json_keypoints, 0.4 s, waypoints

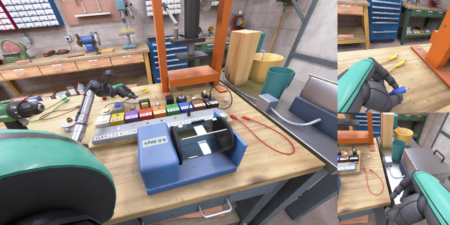R 477 -219 294, -14 46 -87, 96 30 0, 10, tips 15 29 124, 15 65 125, 6 44 74, -10 40 66, -21 39 60. L 514 656 45, 52 -47 -71, -71 -71 -5, 3, tips 17 -32 124, 16 -57 125, 7 -44 66, -10 -42 59, -22 -41 53. Base. Head 38 31. Camera 125 56 413, 60 53 -60, 61 -79 -8
{"right": {"points": [494.1, -274.6, 399.1, 462.5, -223.5, 294.2, 491.5, -214.5, 294.2], "thumb": [14.9, 28.9, 124.4], "index": [15.0, 64.8, 125.1], "middle": [6.4, 43.6, 74.4], "ring": [-10.0, 40.3, 66.1], "little": [-21.0, 38.7, 59.6]}, "left": {"points": [451.9, 713.1, 130.4, 506.0, 648.4, 44.3, 522.2, 664.5, 45.4], "thumb": [16.6, -32.5, 124.4], "index": [16.2, -56.5, 125.5], "middle": [6.6, -44.3, 65.9], "ring": [-10.2, -42.0, 58.7], "little": [-21.8, -40.9, 53.4]}, "base": [0.0, 0.0, 0.000], "head": [0.668, 0.543]}

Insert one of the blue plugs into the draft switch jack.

{"right": {"points": [494.2, -275.0, 398.9, 462.6, -223.8, 294.0, 491.5, -214.8, 294.0], "thumb": [14.9, 29.0, 124.4], "index": [14.6, 64.9, 124.9], "middle": [6.3, 42.9, 74.6], "ring": [-10.0, 40.3, 66.0], "little": [-20.7, 38.7, 59.8]}, "left": {"points": [461.0, 702.6, 163.7, 504.2, 639.4, 70.7, 519.7, 651.9, 71.6], "thumb": [17.7, -39.5, 122.3], "index": [17.0, -51.2, 124.7], "middle": [6.6, -44.3, 67.0], "little": [-21.5, -40.9, 53.7]}, "head": [0.665, 0.543]}
